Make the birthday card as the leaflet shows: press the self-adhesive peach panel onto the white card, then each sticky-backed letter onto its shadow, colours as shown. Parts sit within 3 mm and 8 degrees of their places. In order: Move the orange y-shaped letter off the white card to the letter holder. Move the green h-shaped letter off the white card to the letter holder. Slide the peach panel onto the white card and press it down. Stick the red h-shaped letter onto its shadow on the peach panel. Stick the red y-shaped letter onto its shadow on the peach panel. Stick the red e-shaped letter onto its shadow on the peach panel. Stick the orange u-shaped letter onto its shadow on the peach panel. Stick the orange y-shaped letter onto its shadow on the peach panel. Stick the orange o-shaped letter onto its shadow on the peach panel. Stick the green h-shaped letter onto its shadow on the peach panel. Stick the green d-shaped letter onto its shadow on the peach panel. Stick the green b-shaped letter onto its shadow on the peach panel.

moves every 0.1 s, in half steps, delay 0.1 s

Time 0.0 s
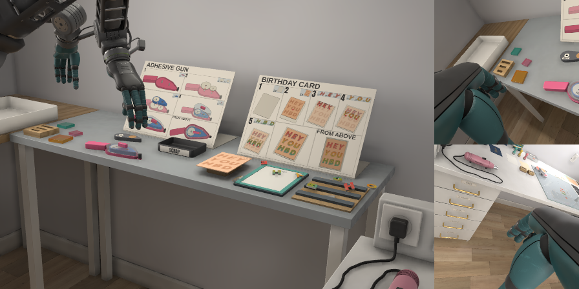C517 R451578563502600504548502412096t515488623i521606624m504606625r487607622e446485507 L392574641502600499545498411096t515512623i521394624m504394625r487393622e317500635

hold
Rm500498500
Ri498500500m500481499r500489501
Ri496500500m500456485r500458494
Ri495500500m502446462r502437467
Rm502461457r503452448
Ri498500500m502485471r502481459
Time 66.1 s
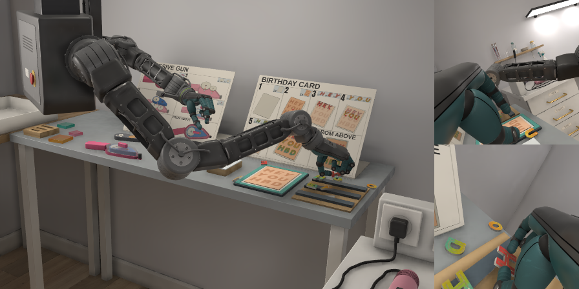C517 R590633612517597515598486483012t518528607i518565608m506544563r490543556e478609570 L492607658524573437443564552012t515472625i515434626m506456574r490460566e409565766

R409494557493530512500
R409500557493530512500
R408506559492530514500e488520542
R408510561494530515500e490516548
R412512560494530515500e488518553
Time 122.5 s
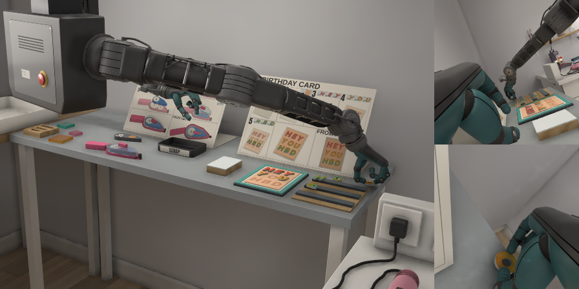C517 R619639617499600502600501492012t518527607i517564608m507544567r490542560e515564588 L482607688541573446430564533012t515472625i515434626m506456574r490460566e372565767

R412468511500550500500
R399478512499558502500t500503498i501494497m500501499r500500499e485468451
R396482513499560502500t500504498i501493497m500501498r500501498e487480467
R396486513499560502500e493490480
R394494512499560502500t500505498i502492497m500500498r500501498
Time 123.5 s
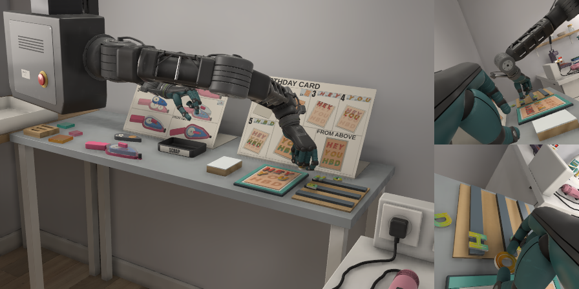C517 R567631623502600501544500410013t518527607i517564608m507545563r490543556e510555571 L482607688541573446430564533012t515472625i515434626m506456574r490460566e372565767

R403520512499556504500
R425526510500544504500
R450528508501530503500
R473520504499516502500t499504498i501493497
Rt499502498i501495497
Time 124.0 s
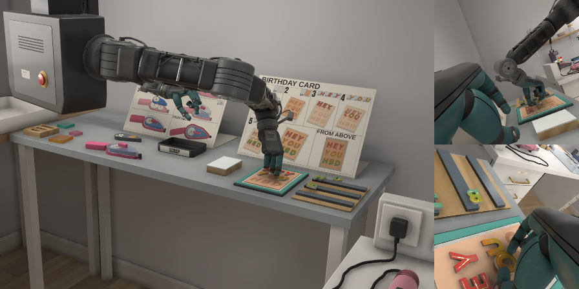C517 R548637625501600500506500400013t518527607i517564608m507545563r490543556e511557574 L482607688541573446430564533012t515472625i515434626m506456574r490460566e372565767

Rt499501498i501496498m500500502r500499501
R500500500m500500503r500499502
Rr500499503e501492503
R500502500501494503500
R502504501502490501500
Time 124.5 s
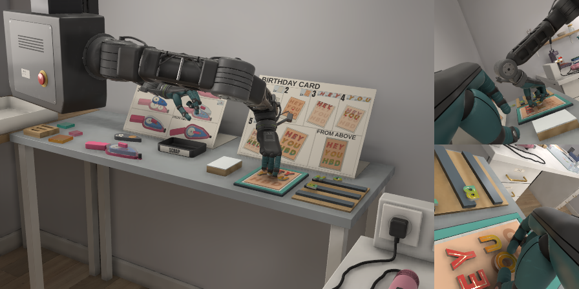C517 R547637625500600499506499400013t517526607i518564608m507545566r490542558e512557575 L482607688541573446430564533012t515472625i515434626m506456574r490460566e372565767

R503508499500492500500
R501510498
R500508500
Rm500499501
hold
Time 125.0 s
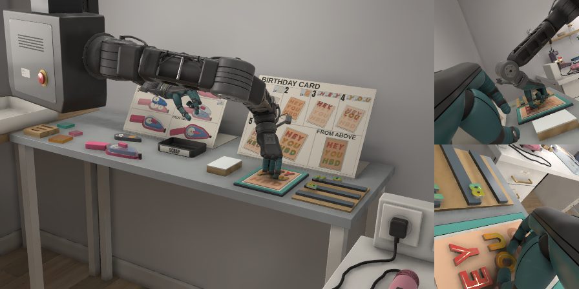C517 R547639625500600500510500401013t517526606i518564608m507545566r490542559e512557575 L482607688541573446430564533012t515472625i515434626m506456574r490460566e372565767

hold
Rt500501500i500498499
Rt499500500i500499500m500501499
Rt500498500i500502500
Rt500495500i500505500
Rt499493501i499508500m500499502r500499502
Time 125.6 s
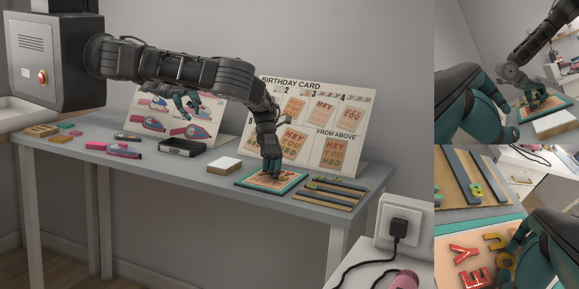C517 R547639625500600500510500401015t517525607i518566608m507545566r490542559e512557575 L482607688541573446430564533012t515472625i515434626m506456574r490460566e372564767

Rt500497500m500499505r500499504
Rm500500506r500499505
Rt500501499i500501499m500500505r500499504
Rr500499503
Rm499500502
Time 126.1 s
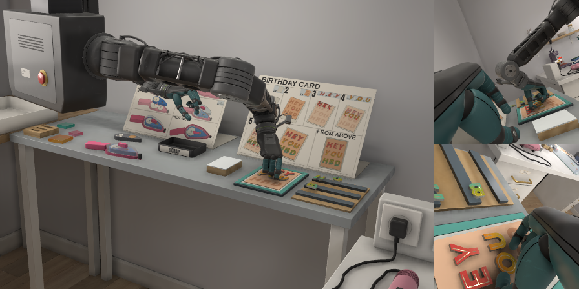C517 R547639625500600500510500401022t517521606i517573607m507544573r490540565e512557575 L482607688541573446430564533012t515472625i515434626m506456574r490460566e372564767

hold
R500498500m500500501
R500494500
R500488500
R500488494496500500500
R498492484486500499500
R497498480482500497500
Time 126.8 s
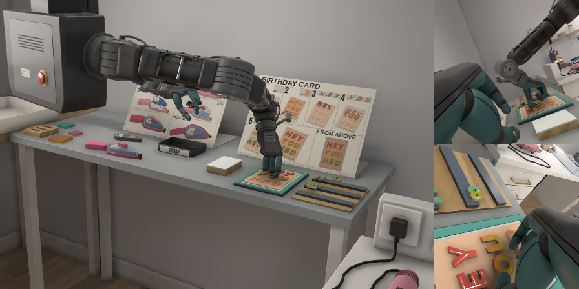C517 R547637625500600499510499401022t517521606i517573607m506544574r490540566e512557574 L482607688541573446430564533012t515472625i515434626m506456574r490460566e372564767

R498504482486500499500
R498510489492500499500
R500512496496500499500
R501510498
hold
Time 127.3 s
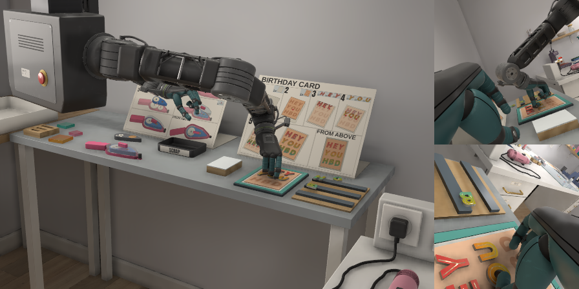C517 R547638621502599488510488401022t516521606i517573607m506544574r490540566e512557576 L482607688541573446430564533012t515472625i515434626m506456574r490460566e372564767

R499506497
hold
Rt502499502
R499504497t501501501i500499500
R499498497t501503500i500496499m500500498r500501498
R507488498500496500500t501506499i501494498m500500497r500500497
R522472500504486501500t501506499i501494498m500500497r500500497
R542466503508472501500t500498501i499502501m500500502r500500502
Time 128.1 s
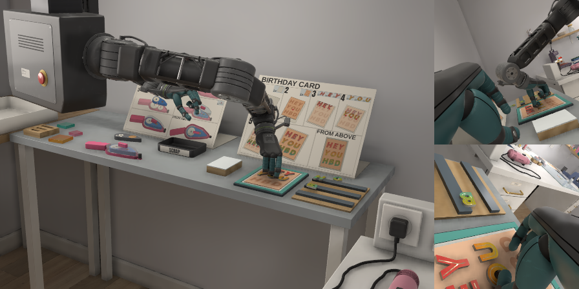C517 R547637620502599488511488401017t516525605i517569606m506544572r490541564e512557575 L482607688541573446430564533012t515472625i515434626m506456574r490460566e372565767

R562474505512456503500i499504502r500500503
R578484505511446504500
R584490505509442504500
R583496507507442503500
R581502506504442501500
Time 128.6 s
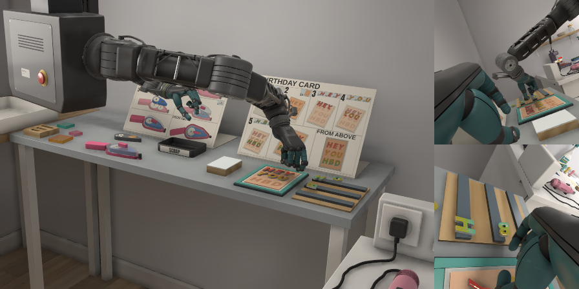C517 R564632622501600498549498413019t516523606i517571607m506544574r490540566e510555569 L482607688541573446430564533012t515472625i515434626m506456574r490460566e372565767

R571508506503450499500
R552514503503464499500
R532514502503478499500
R513510501
R502504501500498500500
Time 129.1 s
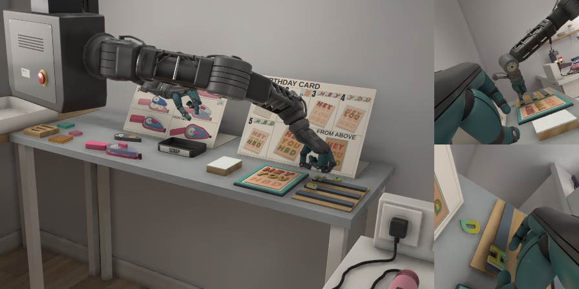C517 R580634623500600501578501438019t516523606i517571607m506544574r490540566e509555569 L482607688541573446430564533012t515472625i515434626m506456574r490460566e372565767

hold
hold
R500500504
R500500511500498500500 B500500497
R502500518 B500500494
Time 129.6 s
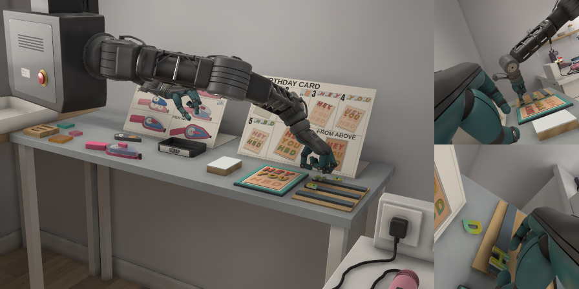C517 R581634624500600501579501439019t516523606i517571607m506544574r490540566e509555569 L482607688541573446430564533012t515472625i515434626m506456574r490460566e372564767

R503500525500496500500e509496516 B500500491
R502500533500494500500e512494524 B500500488
R504498540501494498500 B500500485
R503500546500494500500 B500500483
R503500553500492500500 B500500482
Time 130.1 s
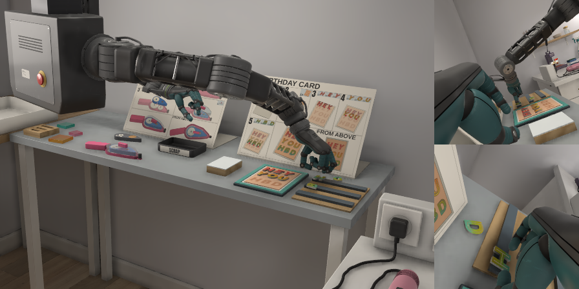C517 R581634624500600501579500439019t516523606i517571607m506544574r490540566e509555569 L484607684539573445432564536012t515472625i515434626m506456574r490460566e377565768

R505500558500492500500 B500500480
R506500560500492500500 B500500478
R505500564500490500500 B500500477
R503500563500490500500 B500500477
R503500563500490500500 B500500478
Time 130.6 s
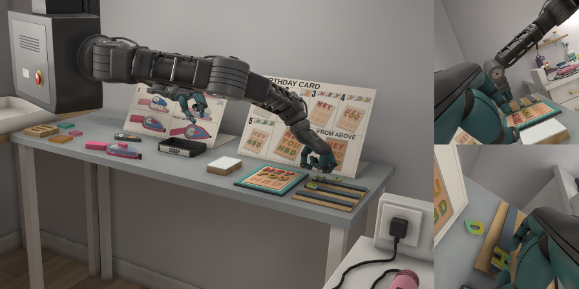C517 R581634624500600501579501439019t516523606i517571607m506544574r490540566e508556570 L487607676535573442435564541012t515472625i515434626m506456574r490460566e387565768

R504500562500490500500e515498544 B500500478
R505500560501492498500 B500500478
R506500556501492498500 B500500479
R504500551500492500500 B500500482
R503500546500494500500 B500500484
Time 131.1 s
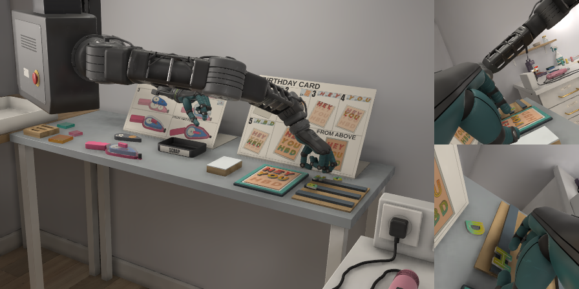C517 R581634624500600501579500439019t516523606i517571607m506544574r490540566e506556572 L489607668530573439438564546012t515472625i515434626m506456574r490460566e397565767

R504500540500494500500 B500500486
R503500531 B500500488
R502500522500496500500 B500500491
R500500517 B500500494
hold
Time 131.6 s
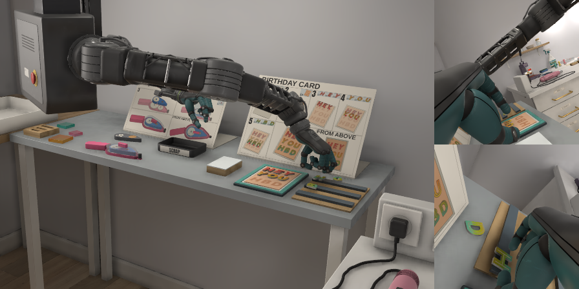C517 R581634625500600501579501439019t516523606i517571607m506544574r490540566e504557573 L491607662527573438441564549012t515472625i515434626m506456574r490460566e403565766

hold
hold
R509510493
R516518487500502500500
R511522489
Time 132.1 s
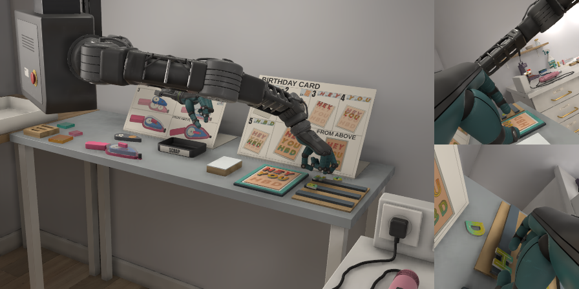C517 R582636624500600501579500439019t516523606i517571607m506544574r490540566e504558573 L491607662527573438441564549012t515472625i515434626m506456574r490460566e404565766

R503518497
R500514500
R500508500
R501504498
hold
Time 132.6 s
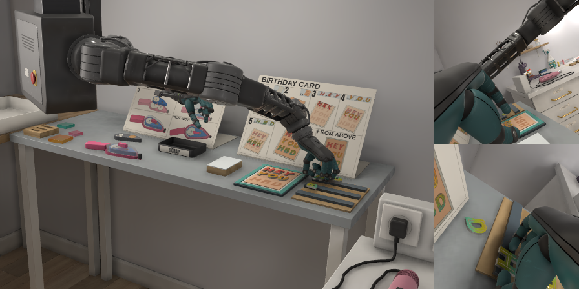C517 R583639623500600501579501439019t516523606i517571607m506544574r490540566e504560574 L491607662527573438441564549012t515472625i515434626m506456574r490460566e404565766

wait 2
Rt501505500i501495500
hold
Ri501495500
Ri500495500
Rt500501500i499500500
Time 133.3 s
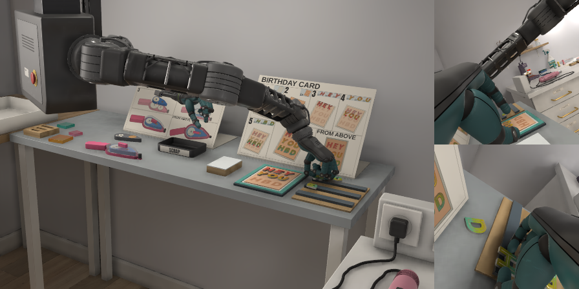C517 R583639623500600501579500439012t517527606i518566608m506544574r490540566e504560574 L491607662527573438441564549012t515472625i515434626m506456574r490460566e404565766

Rt500499499i500499499
Rt500501498i501497498m500500498r500500498
Rt500501499m500500497r500500497
Rt500503500i500495499m500500497r500500497
Ri500495499m500500497r500500497
Rt500504499i501494498m500500497r500500497
Rt500505498i501493497m500500497r500500497
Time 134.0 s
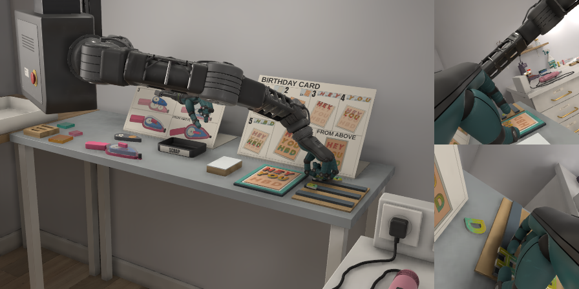C517 R583639623500600501579500439012t517528606i517565608m506544571r490540562e504560574 L491607662527573438441564549012t515472625i515434626m506456574r490460566e404565766

Rt501506498i502492497m500500497r500501497
hold
R500500500i501492497m500500497r500501498
R501494503
R491482501m500500497r500501498
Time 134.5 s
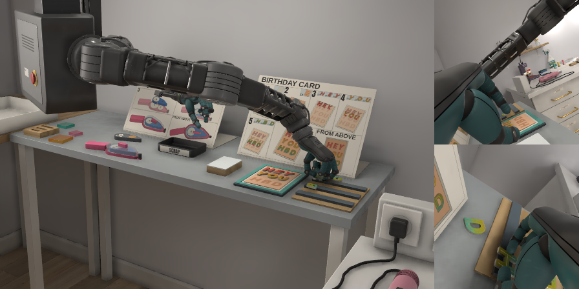C517 R583639623500600501579501439011t518528607i518565608m507544566r490541558e504560574 L491607662527573438441564549012t515472625i515434626m506456574r490460566e404565766

R475468499
R452464496
R429474494
R412484494e482484448
R403494494m500501499r500501500e483486455
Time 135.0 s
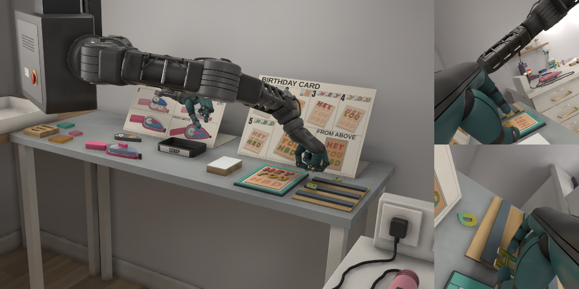C517 R574632622501600501579500439012t518528607i517564608m507544563r490542556e502557566 L491607662527573437441564549012t515472625i515434626m506456574r490460566e404565766

R402502494
R402508494
R402510494
R406516493
R420522495
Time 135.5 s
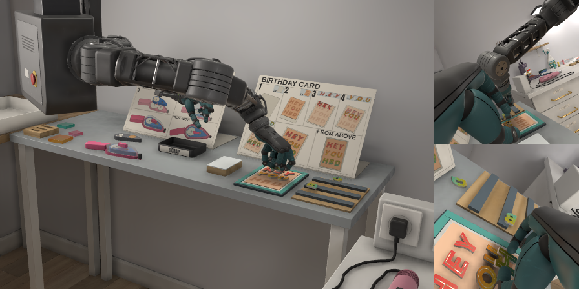C517 R548632620501600500579499439012t518528607i517564608m507545562r490543556e497555554 L491607662527573438441564549012t515472625i515434626m506456574r490460566e404565766

R441526496
R466522500
R487512499
hold
hold
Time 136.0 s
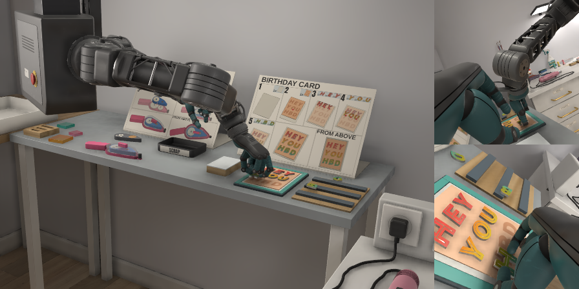C517 R534637619501600500579499439012t518528607i517564608m507545562r490543556e495558551 L491607662527573438441564549012t515472625i515434626m506456574r490460566e404565766

hold
R500502500500498500500
R501504498500496500500e500494500
R501508498t499506496
R500508500500498500500
R500508500
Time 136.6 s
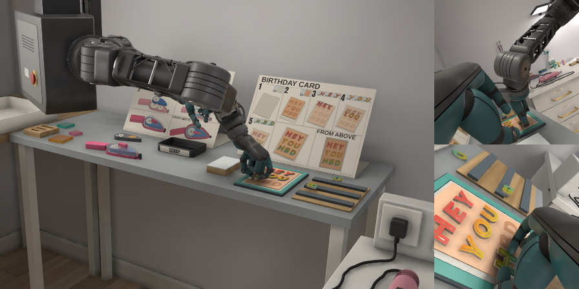C517 R535638619501600500580499440012t518528607i517564608m507545562r490543556e495557551 L491607662527573438441564549012t515472625i515434626m506456574r490460566e404565766

R500504500
hold
hold
Rt500503499i501496499
Rt500500501i500499500
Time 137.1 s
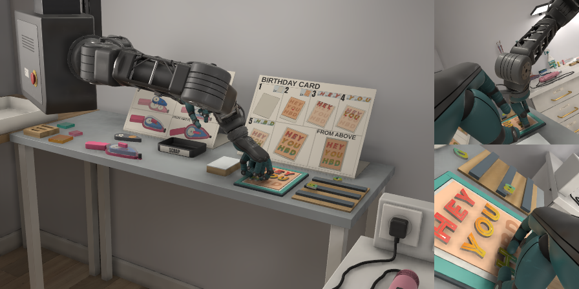C517 R535639619501600500580499441012t517528607i517565608m507545562r490543556e495557551 L491607662527573438441564549012t515472625i515434626m506456574r490460566e404565766

Rt500498500i500502500
Rt499495500i499505500
Rt499493499i499509499m500499503r500499502
Rt499496499i499506499m500498507r500498506
Rt500498500m500498507r500497507
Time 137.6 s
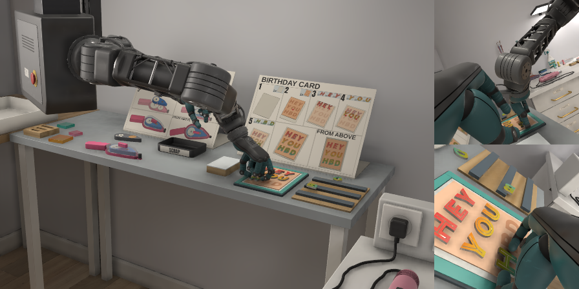C517 R534639619501600500580499441021t516522606i517572608m507544564r490542557e495557551 L491607662527573438441564549012t515472625i515434626m506456574r490460566e404565766

Rm500500506r500498506
Rm500501505r500499504
Ri500499500
Rm500500502
R500498500
R500494500m500500501
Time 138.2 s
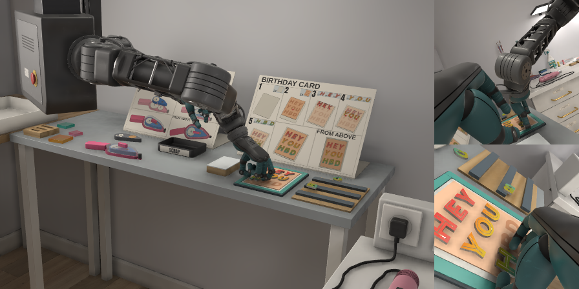C517 R535639619501600500580499441022t517521607i517572608m506543573r490540565e495557551 L491607662527573438441564549012t515472625i515434626m506456574r490460566e404565766

R500488500
R507486494497500497500
R520490486491500490500
R525498484491500486500
R520504486492500488500
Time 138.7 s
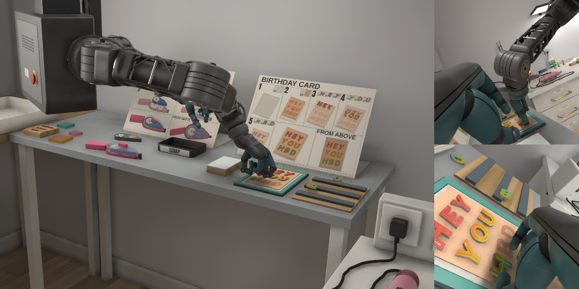C517 R537637617504600497580495441022t517521607i517572608m506543574r490540565e495557551 L491607662527573438441564549012t515472625i515434626m506456574r490460566e404565766

R513510490495500492500
R506512496
R500510500
hold
hold
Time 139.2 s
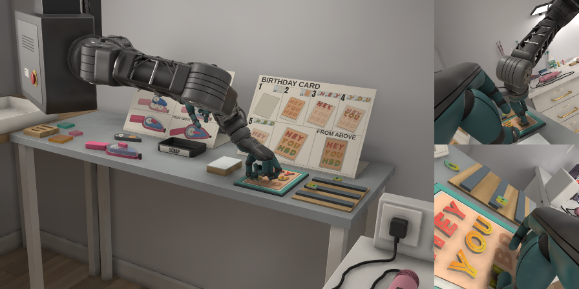C517 R540638615511599494580488441021t516522606i517572608m506543574r490540565e496558552 L491607662527573438441564549012t515472625i515434626m506456574r490460566e404565766

R501502498t501500501
R503494499t501502500i500497499m500500499
R516478502500496500500t501505499i501495498m500500497r500500497
R533464509499490502500t500501500i500500501m499500500r500500501
R558466512501484503500i499502501m500500501
R579476518503478503500t500498501m500500502e505486508
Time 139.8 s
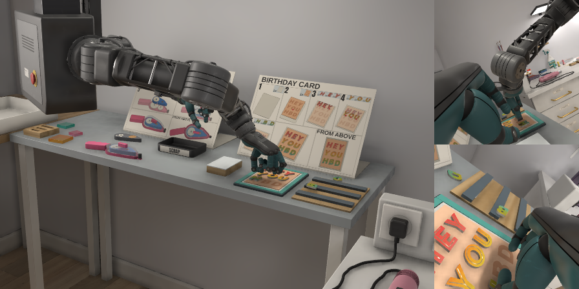C517 R545633616510599494583488445017t517524606i517570607m506543573r490540565e495557551 L491607662527573438441564549012t515472625i515434626m506456574r490460566e404565766

R589486520502476505500i500501500e511488517
R594492524505474504500e512490520
R594500524505472504500e514498525
R595502522503472503500e518500535
R595508522502472505500
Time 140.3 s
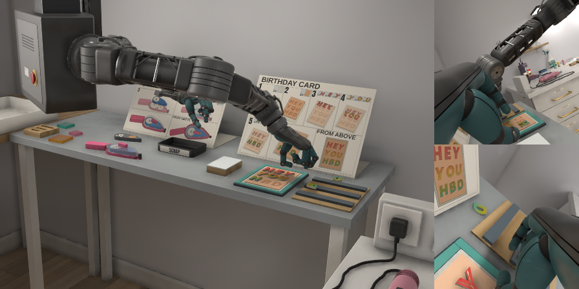C517 R569631622505600499594494465020t517523607i517571608m506543574r490540566e498554556 L491607662527573438441564549012t515472625i515434626m506456574r490460566e404565766

R596510523502474505500
R592516523503474503500
R586520523503476503500
R567526515501480503500
R545528511502486501500
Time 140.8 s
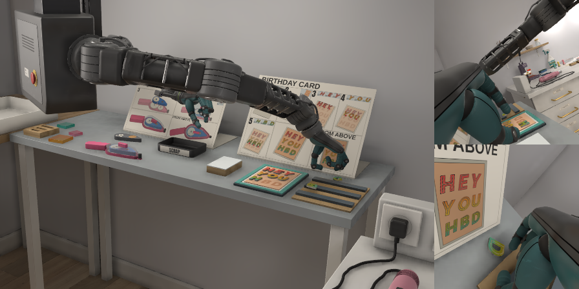C517 R592635628500600501599500488020t517523607i517571608m506543574r490540566e503557570 L491607662527573438441564549012t515472625i515434626m506456574r490460566e404565766

R521520506
hold
hold
hold
R510510502
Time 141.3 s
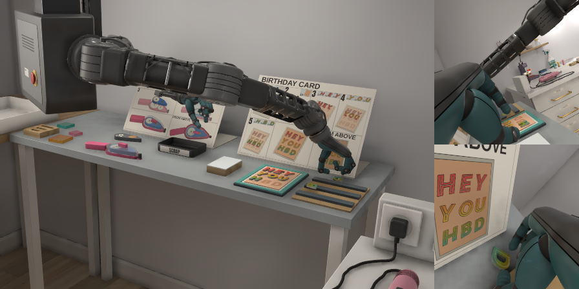C517 R597638630500600502600500492020t517523607i517571608m506543574r490540566e505560575 L491607662527573438441564549012t515472625i515434626m506456574r490460566e404565766

R518520503497498501500
R514522503
R506518502500500500500
R501514498e502500507
R498510499
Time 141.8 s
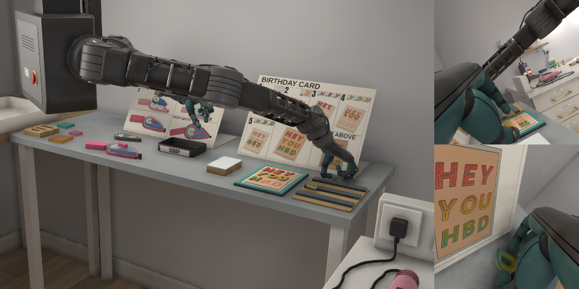C517 R599643630499600502600501493020t517523607i517571608m506543574r490540566e505563580 L491607662527573438441564549012t515472625i515434626m506456574r490460566e404565766

R500506500
hold
hold
hold
Rt501505500i501495500
hold
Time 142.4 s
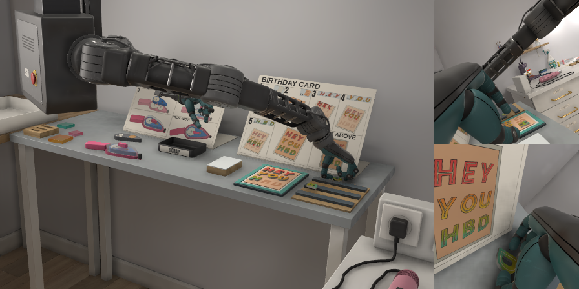C517 R599643630499600502600501493020t517523606i517571608m506543574r490540566e505563581 L491607662527573438441564549012t515472625i515434626m506456574r490460566e404565766

Ri500495500
Rt500503500i500495500
Ri501495500
Rt500503500i501495500
Rt499500499i500499499r500500499
Rt499503498i500497498m500500498r500501498
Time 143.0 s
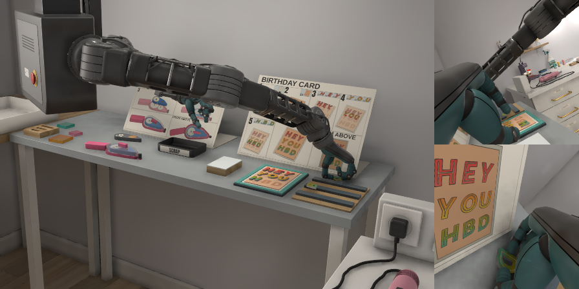C517 R599643630499600502600501493012t518526607i518563608m506543574r490540566e505563581 L491607662527573438441564549012t515472625i515434626m506456574r490460566e404565766

Rm500500497r500500497
Rt500504499i501495499m500500497r500500497
Ri501494498m500500497r500500497
Rt500505498m500500497r500500497
Ri501493497m500500497r500500497
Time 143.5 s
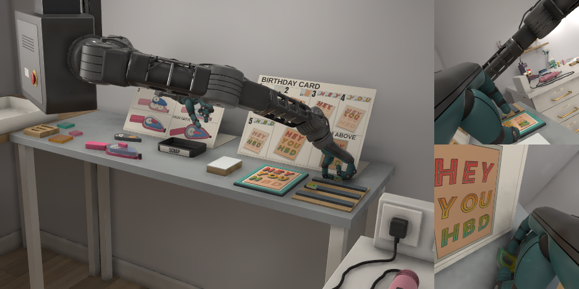C517 R599643630499600502600501493011t518527607i518564608m506544570r490540562e505563581 L491607662527573438441564549012t515472625i515434626m506456574r490460566e404565766

hold
R498500499m500500497r500501497
R498496499
R494486498500494500500t500505497m500500497r500501498
R489472496500484500500t500503498i501494498m500500497r500501498
